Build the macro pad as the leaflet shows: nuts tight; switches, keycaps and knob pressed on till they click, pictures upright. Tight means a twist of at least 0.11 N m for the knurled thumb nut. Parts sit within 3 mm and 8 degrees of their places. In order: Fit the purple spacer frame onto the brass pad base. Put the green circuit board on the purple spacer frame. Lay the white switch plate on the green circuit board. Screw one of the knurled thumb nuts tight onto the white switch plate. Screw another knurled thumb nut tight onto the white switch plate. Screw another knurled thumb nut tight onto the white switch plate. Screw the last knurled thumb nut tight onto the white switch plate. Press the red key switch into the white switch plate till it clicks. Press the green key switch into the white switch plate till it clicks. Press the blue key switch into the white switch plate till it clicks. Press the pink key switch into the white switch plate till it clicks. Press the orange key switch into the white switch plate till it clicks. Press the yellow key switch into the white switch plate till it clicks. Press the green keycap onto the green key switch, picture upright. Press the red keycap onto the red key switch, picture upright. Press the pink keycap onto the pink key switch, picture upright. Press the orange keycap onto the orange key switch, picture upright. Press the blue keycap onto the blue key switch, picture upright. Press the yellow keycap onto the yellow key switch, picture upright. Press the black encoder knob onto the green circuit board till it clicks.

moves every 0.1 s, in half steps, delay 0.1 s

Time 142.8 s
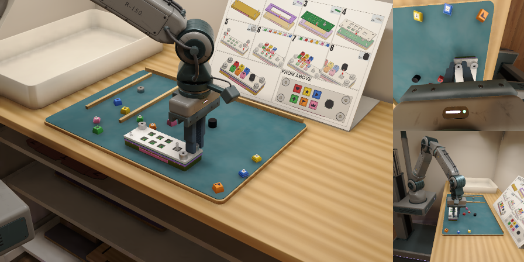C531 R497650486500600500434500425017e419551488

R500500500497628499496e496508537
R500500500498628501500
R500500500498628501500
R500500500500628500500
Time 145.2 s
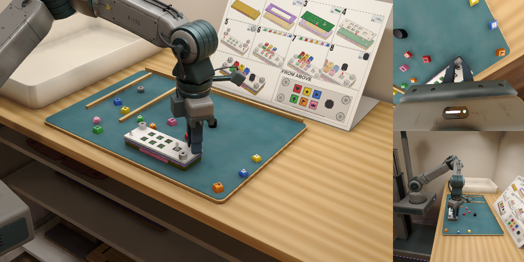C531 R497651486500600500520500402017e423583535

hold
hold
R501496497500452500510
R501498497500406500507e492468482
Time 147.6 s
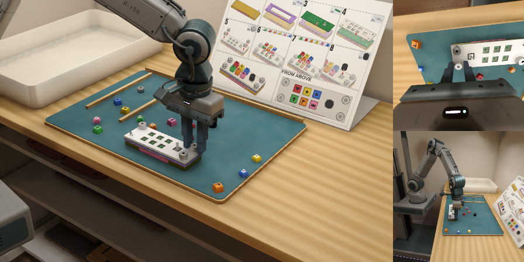C531 R497650486500600500415500553024e419554499

R500500500500494500500
hold
hold
R500500500500546500483
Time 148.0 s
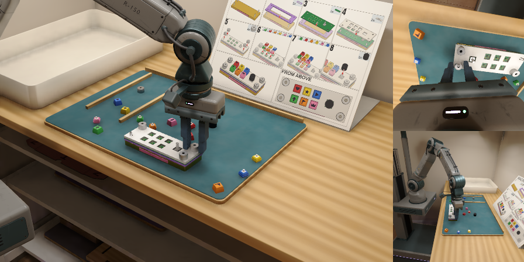C531 R497650486500600500409500541024e419553497

R500500500499592498500e498510532
R500500500499616498500
R500498500499616498500
R500498500500616500500
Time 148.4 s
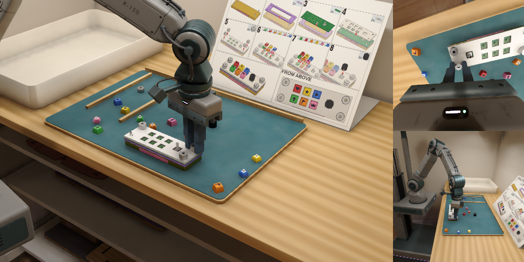C531 R497650486500600500440500580017e419555502

R500498500500616500500e502522543
R500498500500616500500
R502498499497614499500
R502498499497614499500
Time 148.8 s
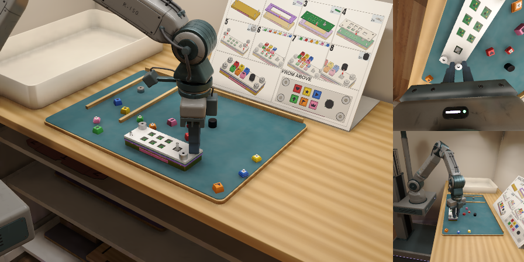C531 R497650486500600501517499599017e419559510

R502498499499616498500
R501498497499616498500e503532545
R501498497499616498500
R501498497497616499500
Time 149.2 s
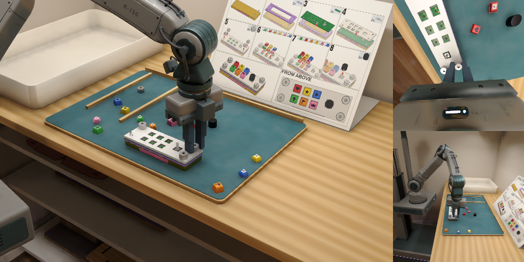C531 R497650486500600500583500556017e419564518

R502498499499616498500
R502498499499616498500e507538540
R500498500500612500500
R500498500500590500500
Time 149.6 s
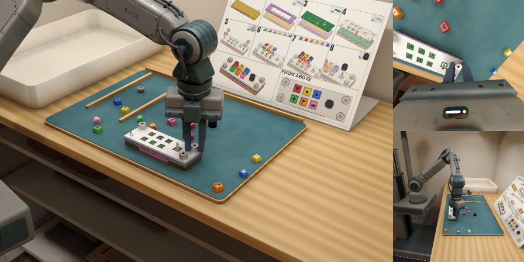C531 R497650486500600500598500478017e421571526

R502498499500564500500
R502498499500534500500
R502498499500514500500
hold
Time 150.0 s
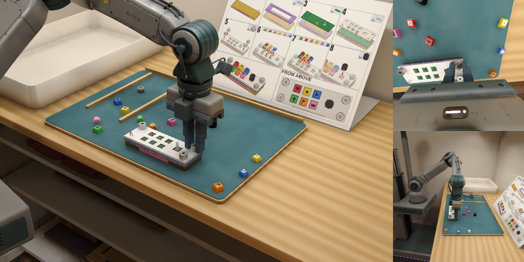C531 R497650486499600500577501436017e422576530

hold
R499498498499500498510
R499498498499500498509
hold
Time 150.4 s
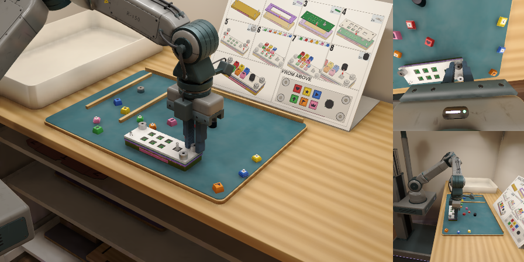C531 R497650486500600500576500435027e422576530

hold
R500498500
R500484500e500502500
R499470503500496500500
R490462522500472500500
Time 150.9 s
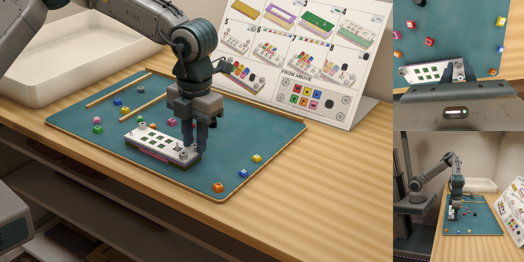C531 R497649486500600500576500435026e421575530

R477464548501444502500
R467476575501416502500
R461490588500400500500e433460505
R458498594500390500500
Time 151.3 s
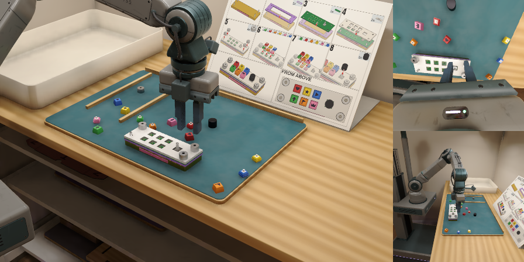C531 R493642495500600500593500464026e413569529

R455502596500388500500
R456500595501388502500
R456500595501390502500e451470487
R458500594500390500500
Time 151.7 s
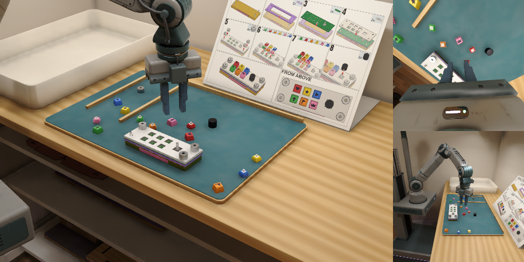C531 R485642514500600500591500540026e400561528

R456500595500388500500
R456500595501388502500
R458500594501390502500e479486487
R458502594501390502500e483490494
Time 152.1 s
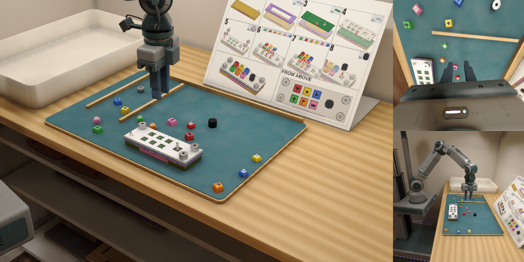C531 R476642534500600500536500593026e393556525

R456500595500390500500e486494496
R458506594500390500500e492498498
R459512589500396500500e496504505
R466526573501412502500e503508512
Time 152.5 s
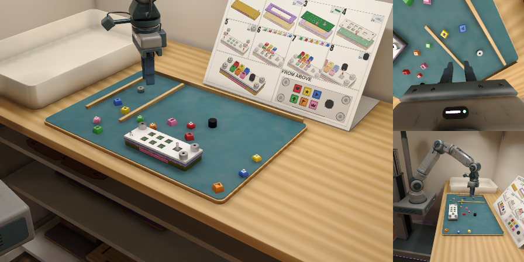C531 R468643553500600500460500592026e390555524

R474536555501434502500
R486536531501462502500
R494524513500484500500
R499514503
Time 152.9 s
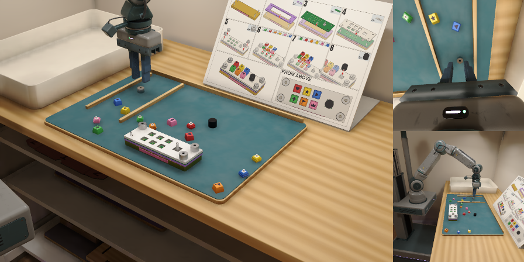C531 R462649565500600500422500562026e391557527

R498508501500498500500
hold
R500502500
hold
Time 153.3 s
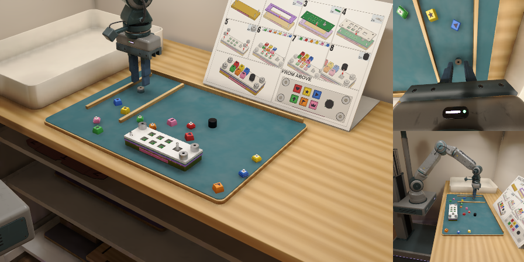C531 R462651566500600500420500560026e391557528

hold
R499512498
R499522498
R499524498
R502518499
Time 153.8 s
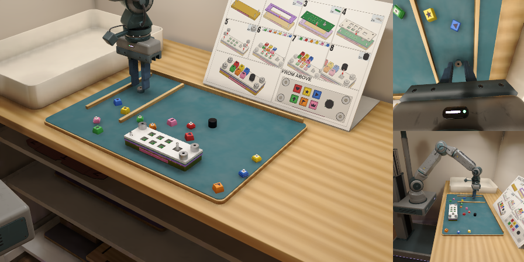C531 R462654566500600500420500560026e391558528

R502512499
R500508500
R500504500502500499500
hold
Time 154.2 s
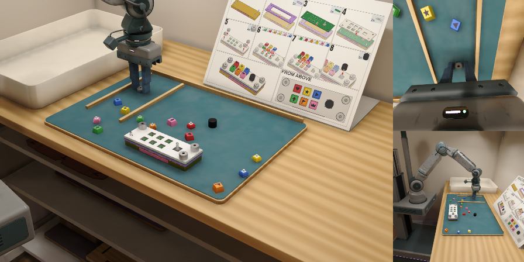C531 R462656566500600500420500560026e392559529

hold
hold
R499500498500500500488
hold
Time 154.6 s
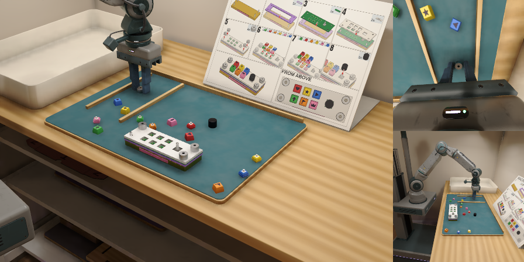C531 R462656566500600500420500560025e392559529

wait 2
R500496500500500500496
R501484497500498500500
R501466490500490500500
R500448465500466500500
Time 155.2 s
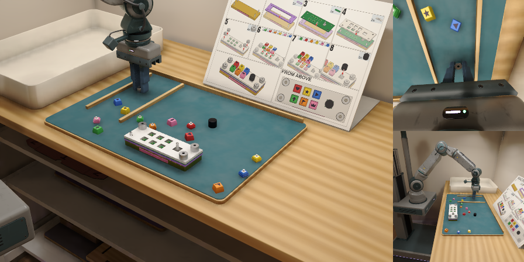C531 R462655565500600500420500560017e392558528

R500436437500438500500
R500444409499414503500e498450418
R501462395499398503500e499454412
R500484386498390501500e500460414
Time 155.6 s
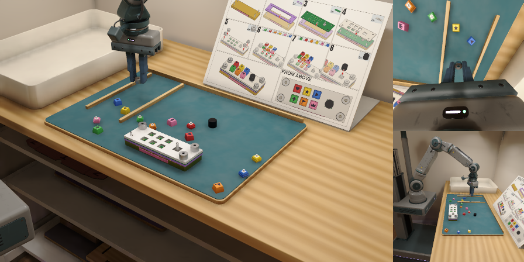C531 R462644554500600501403500525017e391550516

R501494383500388500500e500466417
R502498385500388500500e498474422
R502500385501388502500e495478429
R500500386500388500500
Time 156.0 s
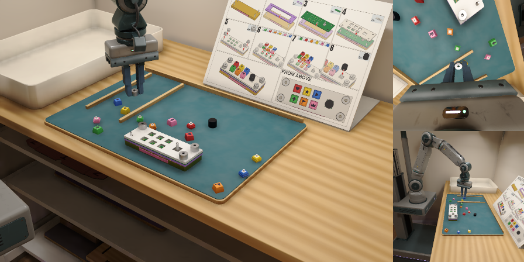C531 R462642531500600500413500450017e391543499

R501500391500392500500
R500500405500404500500
R501502423500424500500
R501506451498450501500
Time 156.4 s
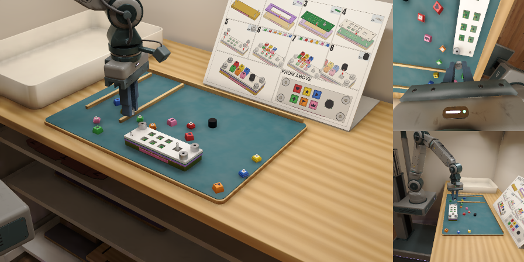C531 R462642509500600501469501405017e389539486

R501508474498474501500
R499510491500488500500
R500506496500494500500
hold
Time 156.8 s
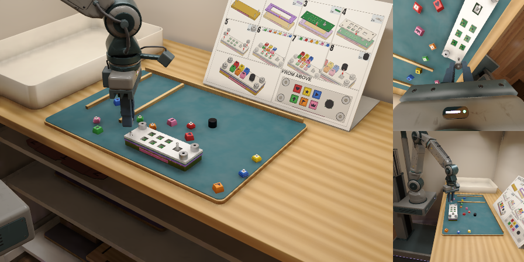C531 R462644502500600500493500400017e389539484

hold
R500500500
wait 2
R503502501
R503504501500502500500
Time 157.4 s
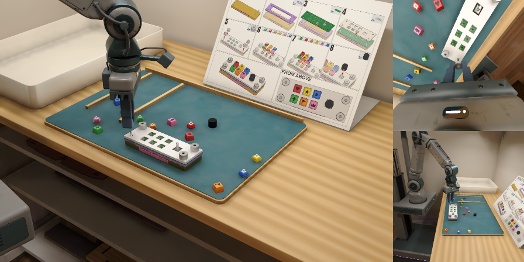C531 R462644501500600500495500400017e389539484

R503508501
R500510500
R500512500
R500512500
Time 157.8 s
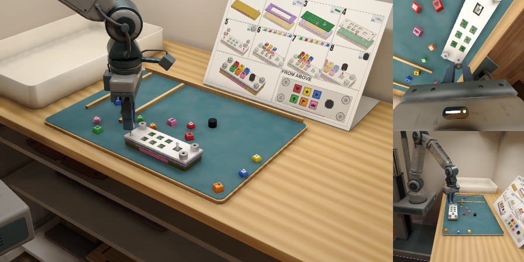C531 R462645501500600500494500400017e390539485

R502514499
R502514499
R500512500
R500510500
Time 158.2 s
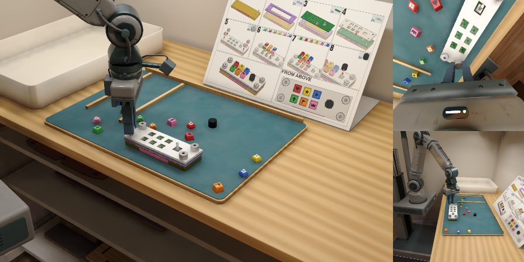C531 R462648501500600500494500400017e392540486

R500508500
hold
hold
R500502500500548500500
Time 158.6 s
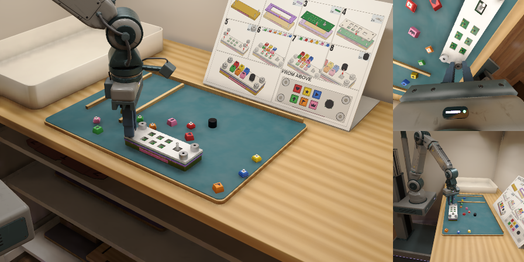C531 R462649501500600500494500400017e392540487

R500502500500598500500
R500502500499624498500
R500502500499626498500e494502517
R500502500499626498500
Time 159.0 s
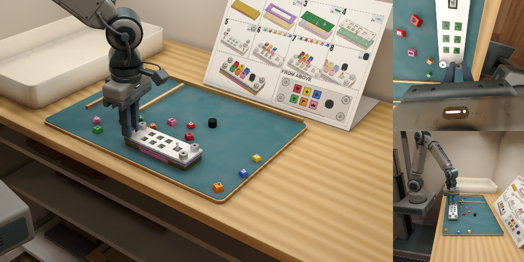C531 R462649501500600500444500417017e392540488

R501502502500626500500
R500502500500626500500
R502502499500626500500
R502502499498626501500e496506528
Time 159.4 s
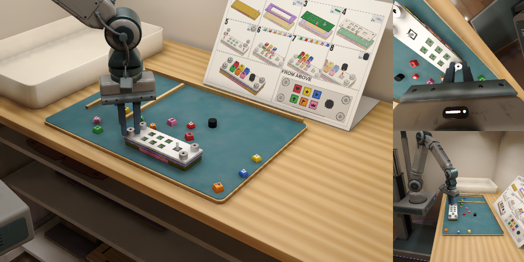C531 R463649502500600500400500490017e391541491

R502502499498628501500
R502502499497628499500
R502500499499626498500
R502500499499626498500e492510537
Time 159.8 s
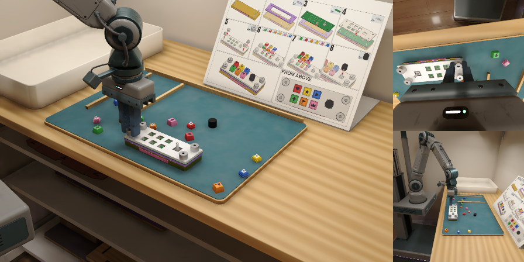C531 R463650502500600500429500571017e390542496

R501500497499626498500
R501500497499626498500e489516553
R501500497499626498500
R501500497500624500500
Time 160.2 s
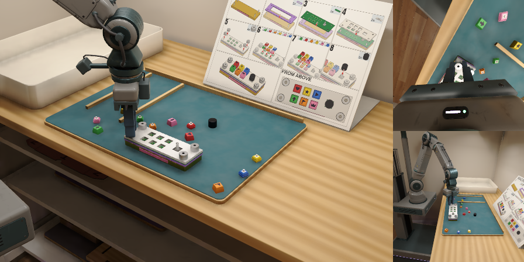C531 R463650501500600500510500600017e388544504

R501500497500624500500e489530569
R501500497499626498500
R501500497497626499500
R499500498497626499500
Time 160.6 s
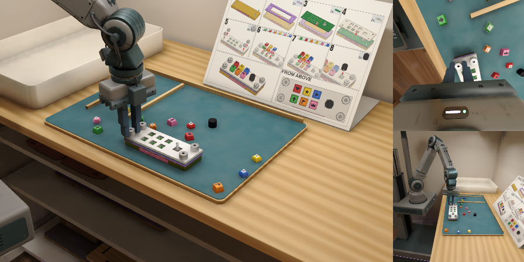C531 R463650501500600501583500556017e386550517

R499500498500624500500
R499500498499624498500e499562577
R500498500500624500500
R500498500498626501500
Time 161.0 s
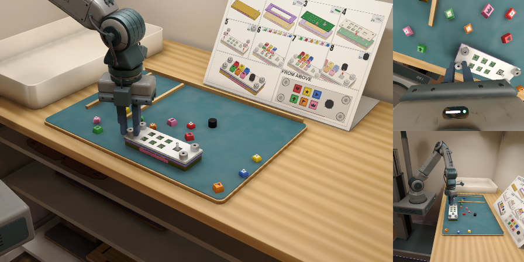C531 R462650501500600501596500472017e386560532

R500498500500618500500
R502498499499576498500
R502498499499530498500
hold
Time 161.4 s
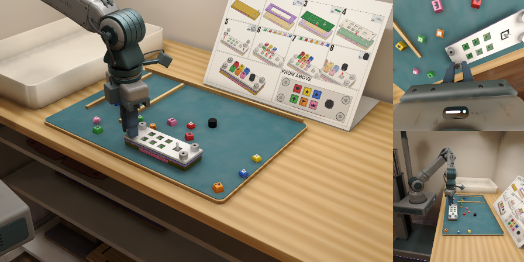C531 R462650501500600501551501414017e387571543

R502498499500500500500
R500500500
hold
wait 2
R502500499500452500510
